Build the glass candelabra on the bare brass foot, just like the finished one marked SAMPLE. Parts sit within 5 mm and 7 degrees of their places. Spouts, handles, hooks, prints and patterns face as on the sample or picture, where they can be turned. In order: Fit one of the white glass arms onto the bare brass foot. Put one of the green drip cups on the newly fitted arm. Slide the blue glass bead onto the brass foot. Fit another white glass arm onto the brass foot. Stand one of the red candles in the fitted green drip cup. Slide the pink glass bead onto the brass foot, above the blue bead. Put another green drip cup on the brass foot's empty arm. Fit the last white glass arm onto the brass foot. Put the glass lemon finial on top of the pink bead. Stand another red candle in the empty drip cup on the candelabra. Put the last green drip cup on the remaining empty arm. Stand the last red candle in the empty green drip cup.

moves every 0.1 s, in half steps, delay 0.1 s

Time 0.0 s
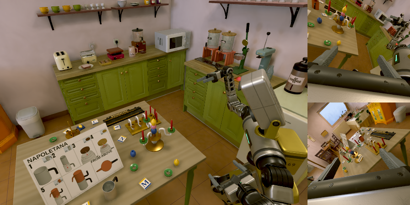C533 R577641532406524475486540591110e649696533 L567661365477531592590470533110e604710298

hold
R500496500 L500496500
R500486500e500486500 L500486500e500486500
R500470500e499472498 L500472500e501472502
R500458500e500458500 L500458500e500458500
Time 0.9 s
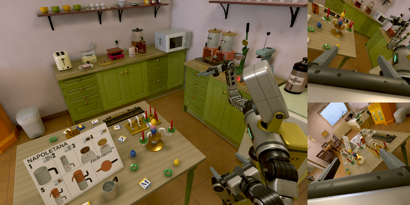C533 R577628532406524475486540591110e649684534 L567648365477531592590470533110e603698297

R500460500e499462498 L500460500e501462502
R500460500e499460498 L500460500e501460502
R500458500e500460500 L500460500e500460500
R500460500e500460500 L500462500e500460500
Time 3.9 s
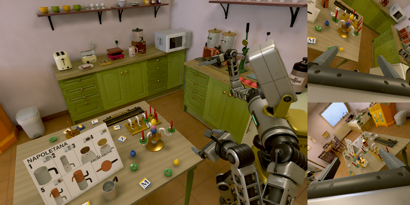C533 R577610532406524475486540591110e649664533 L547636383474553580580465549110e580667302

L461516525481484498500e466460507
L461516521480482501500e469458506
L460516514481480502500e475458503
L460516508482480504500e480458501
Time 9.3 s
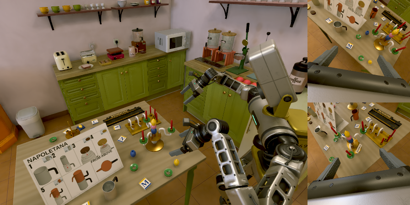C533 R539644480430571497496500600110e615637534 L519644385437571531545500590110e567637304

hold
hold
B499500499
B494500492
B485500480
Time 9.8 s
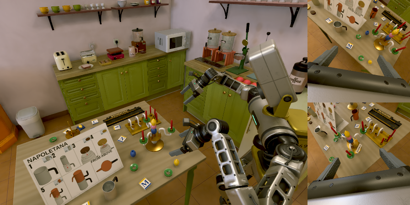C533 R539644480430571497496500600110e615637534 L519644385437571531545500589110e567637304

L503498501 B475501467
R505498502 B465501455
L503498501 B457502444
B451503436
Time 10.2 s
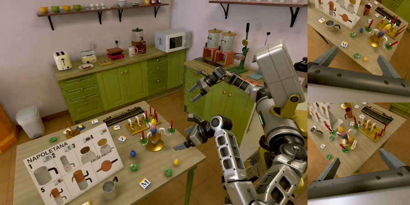C533 R556644487430571504505500600110e637637533 L527644394440571537553500585110e567637310

R503498501 B446504430
L500500500 B444504426
B443504425
B444504426
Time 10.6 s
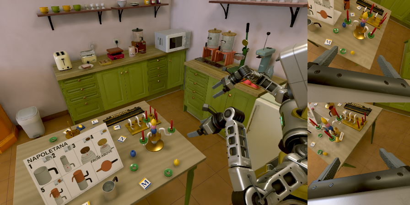C533 R597644497432571518526500597110e685637525 L549644412449571549569500572110e570637321

B447503430
B452503436
B459503445
B466502455
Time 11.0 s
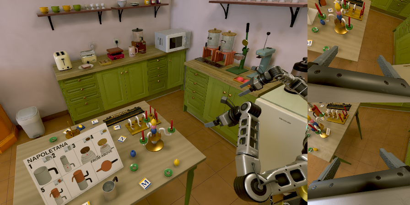C533 R639644497437571532546500589110e732637506 L574644425461571558583500556110e576637332

L497502498 B475501467
R497502501 B485500480
R496502500
L496502500
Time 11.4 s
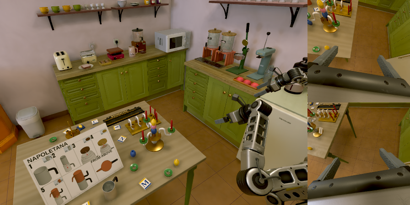C533 R660643494441571539555500583110e753637493 L588644429467571562588500547110e579637336

hold
hold
hold
hold
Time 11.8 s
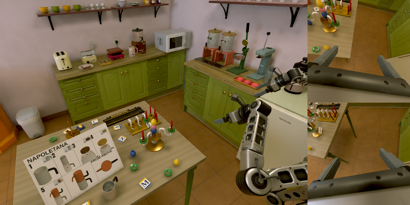C533 R659644494441571539555500583110e752637493 L587644429467571562588500547110e579637336

hold
B503500497
B510500490
B521500480
B531499471
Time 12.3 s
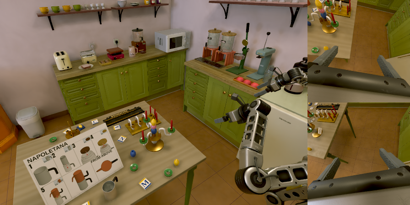C533 R660643496442571540556500583110e753637494 L587644431468571563589500545110e577637338

B540498462
R501502503 L500502504 B548498454
B555498447
B560497441
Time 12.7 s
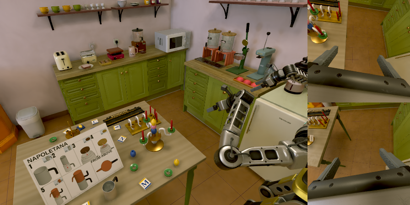C533 R663644513447571546565500576110e755637501 L583644457475571566594500535110e564637365

L499500502 B564496438
B567496436
R502500500 B567496435
B566496435
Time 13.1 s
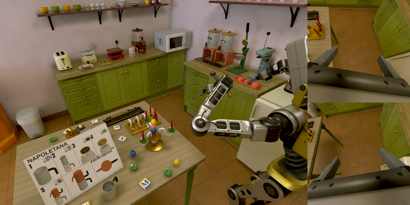C533 R673644540456571555578500563110e761637511 L584644500488571569598500517110e548637414

B563496438
B560497442
R500500500 B554497448
B547498454
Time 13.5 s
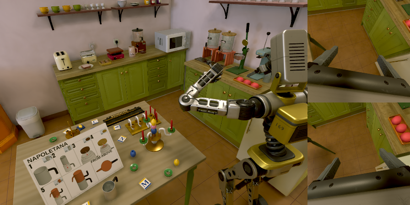C533 R688644565467571562588500547110e769637519 L593644543501571570600500498110e541637465

B539498462
B530499470
B520500480
R498498498 L500498496 B510500490
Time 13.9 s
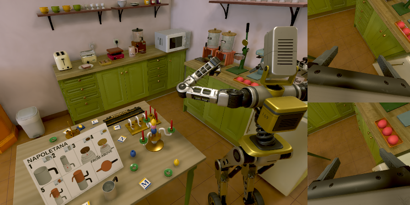C533 R700644580475571565593500536110e775637524 L603644569510571569599500486110e542637497

L497498494
hold
R500500498
hold
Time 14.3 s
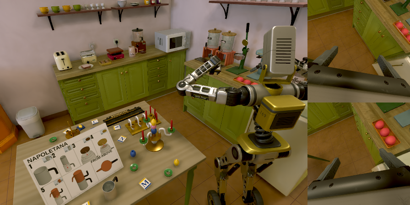C533 R702644581476571566594500534110e776637525 L604644571511571570599500485110e542637502

hold
hold
B500500501
B502500504
B505500511
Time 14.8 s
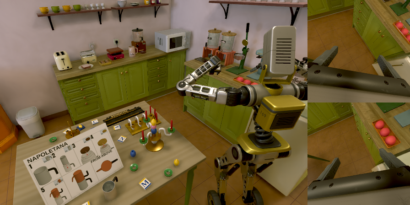C533 R701644581476571566594500534110e776637525 L604644571511571569599500485110e542637501

B508500519
B511500527
R498500500 L498500500 B514501534
L498500500 B516501541
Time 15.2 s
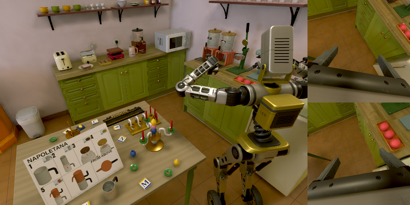C533 R695644586473571565592500539110e772637534 L598644571507571570600500490110e540637498

B519501547
B522501553
L500500500 B524501559
R498500502 B526501565
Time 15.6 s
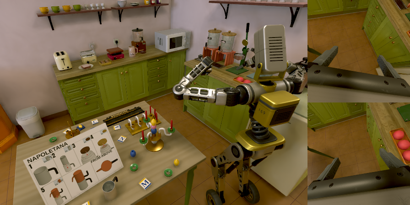C533 R678644595465571561587500550110e759637556 L584644569499571570600500502110e534637488

L498500498 B528502569
R498500500 B529502573
B531502576
B532502579
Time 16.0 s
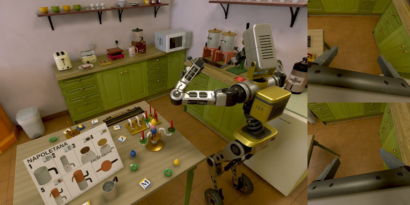C533 R643644608452571551573500568110e734637586 L558644561483571568597500525110e529637472

B533503581
B533503582
B533503583
B533502583
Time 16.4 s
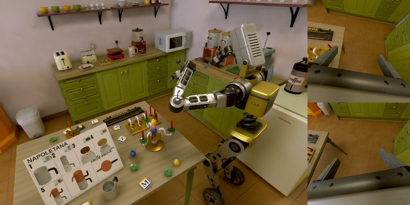C533 R604644612441571538554500584110e697637613 L533644546467571562588500548110e527637452

B533502582
B533502581
B532503579
B531502576
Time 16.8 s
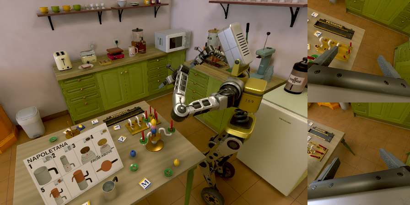C533 R565644607433571522532500595110e655637630 L513644524452571552573500568110e530637432

B529502572
B527502568
B525502563
B524501557
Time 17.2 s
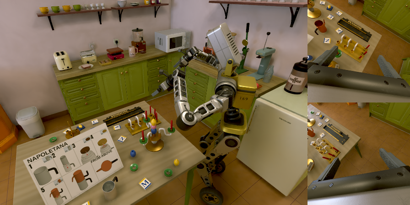C533 R532644594430571507510500600110e614637637 L499644502442571540556500583110e536637416

B521501552
R501500502 B519501546
L500500500 B516500539
B513500532
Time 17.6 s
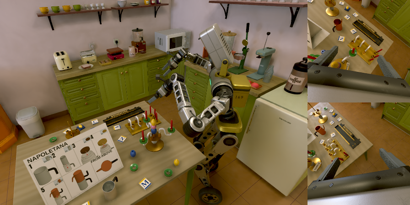C533 R510644580430571495494500600110e585637635 L493644484436571530542500591110e543637405

L502500504 B510500525
R503500501 B507500518
L501500502 B504500510
hold
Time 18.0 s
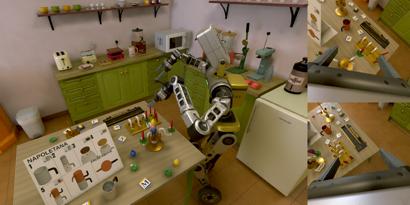C533 R500644572431571490486500599110e570637633 L491644475434571525535500594110e547637400

R501498502
hold
hold
hold
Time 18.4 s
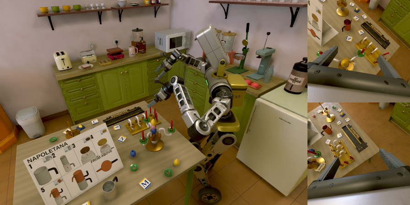C533 R500644571431571489485500599110e570637633 L491644474434571524534500594110e547637400

R494510489500496500460 L497504486500498500460
R489522474500490500460 L493510468500498500460
R481536456501482502460 L487518443500496500462
R473550441501474502460 L482524424500494500500
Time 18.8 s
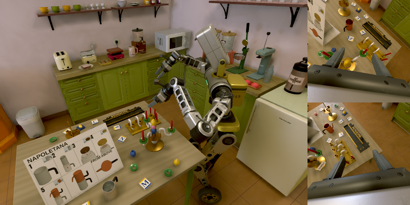C533 R498647568431571486480500598066e568639632 L490645470434571523533500594068e550638398

R470558432501470502500 L480528412500492500500
R468562426501468502500 L480528405500492500500
R468564424501468502500 L479528402500492500500
R468564426501468502500 L479530403501492502500
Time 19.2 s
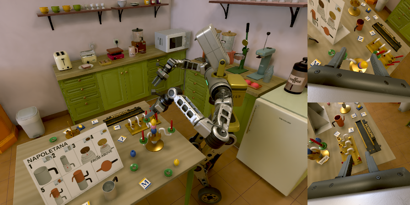C533 R491660553435570471458499591035e562645628 L485651450433571520528500596068e564638389

R468564426501468502500 L478532406501492502500
R468564426501470502500 L479538408500492500500
R468562426501470502500 L482552417500492500500
R469562428499468503500 L487570431500490500500
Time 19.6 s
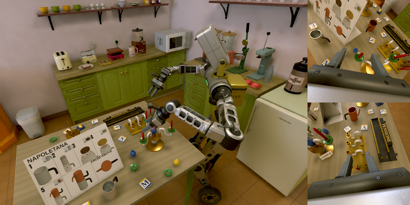C533 R484674536443570457438498579035e555653619 L480659430431571516522500598068e578636385

R469564428499468503500e469522454 L490584446498490501500
R469564430501470502500 L490592459498492501500
R470564436501476502500 L494596470500492500500
R473560446498484501500 L497598478500490500500
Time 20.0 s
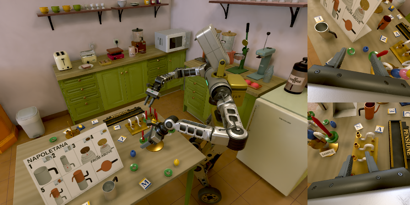C533 R477688521453570445422496562035e548659609 L478678419430571511516500599068e582635384

R479548465500490500500 L495600485500492500500
R486532479500496500500 L493600486501492502500
R492516490 L489594487
L482582491500496500500
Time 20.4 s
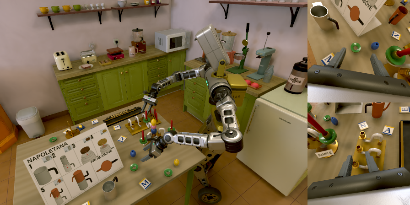C533 R474697513457569442418497557035e544663600 L477700415429570507510500600068e580639384

R501500502 L480562496
L483540500
L491516499e487506505
L498504501e496498501
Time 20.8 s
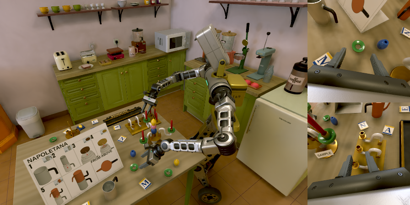C533 R473698514457569442418497557035e544664600 L473712414429570506508500600068e574646386

Le498498501
R500500500
hold
R499500498 L497502499
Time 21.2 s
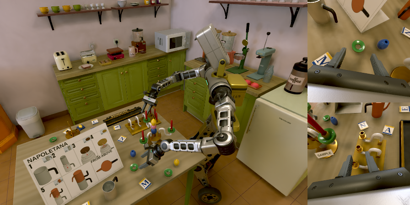C533 R473698514457569442418497557035e545663600 L473712414429570506508500600068e574645387

R495508491 L487512500
R488518485 L475524502
R483528476 L465536504
R477534470 L459542504
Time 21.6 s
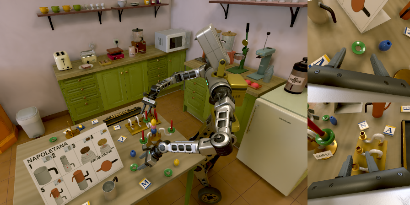C533 R472700511457569442418497557035e544664598 L469715414429570506508500600068e571648388

R476536468 L461538505
R480534473500502500500 L467530503
R486526477 L477522502
R488520483 L485514501500498500473
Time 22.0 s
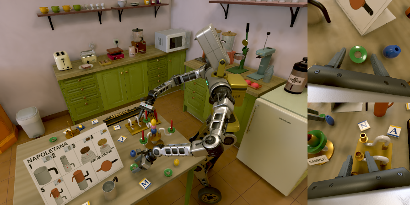C533 R467708505457569442418497558035e542667589 L461723415429570506508500600068e564655392

R490514489 L494506500
R494510494
hold
hold
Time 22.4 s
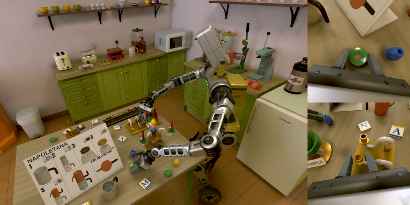C533 R465711503457569443418497558035e541668585 L460724415429570506508500600049e562656394

R500500500500500500474
hold
hold
hold
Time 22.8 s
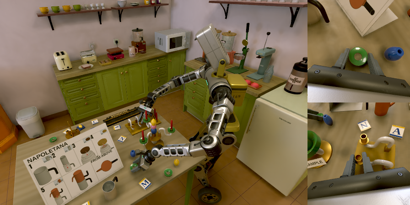C533 R465711503457569442418497558019e541668584 L460724415429570506508500600049e562656394

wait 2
R500484500 L500486500
R500466500 L500466500
R501440504500502500500 L501438502500502500500
R506424513500504500500 L501416504
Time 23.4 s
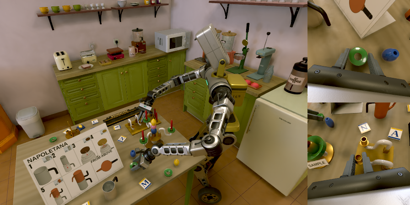C533 R465706503457569443419497558019e540666585 L460719415429570506508500600049e563655393

R515416531500512500500 L506404511500504500500
R522420552498518501500 L507400514500506500500e516458484
R528424562498522501500 L506396517500508500500
R531426565500524500500 L507398519500508500500
